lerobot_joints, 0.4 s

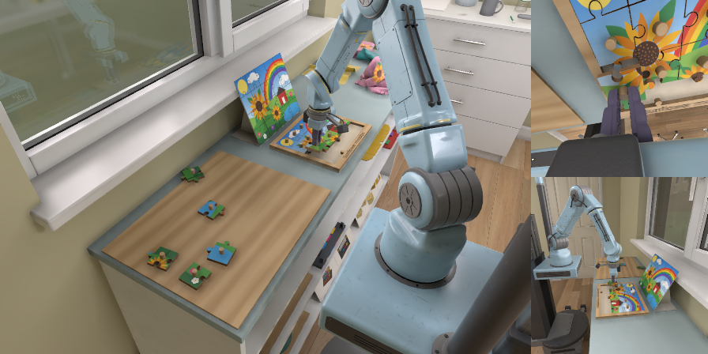R joints 44 41 7 112 -17 33 -36, 430 -302 862, 0 1 -100, -8 -100 -1, 11. Torso joints 530. Base. Camera 72 604 1504, 40 -67 -63, -86 -51 0
{"j1.pos": 44.4, "j2.pos": 41.1, "j3.pos": 6.9, "j4.pos": 111.5, "j5.pos": -16.9, "j6.pos": 32.7, "j7.pos": -35.5, "grip.pos": 15, "t1.pos": 530.2, "forward.pos": 0.0, "left.pos": 0.0, "turn_left.pos": 0.0}

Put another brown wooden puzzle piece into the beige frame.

{"j1.pos": 44.0, "j2.pos": 42.6, "j3.pos": 6.4, "j4.pos": 111.6, "j5.pos": -16.7, "j6.pos": 30.5, "j7.pos": -34.7, "grip.pos": 9, "t1.pos": 530.2, "forward.pos": 0.0, "left.pos": -0.1, "turn_left.pos": 0.0}
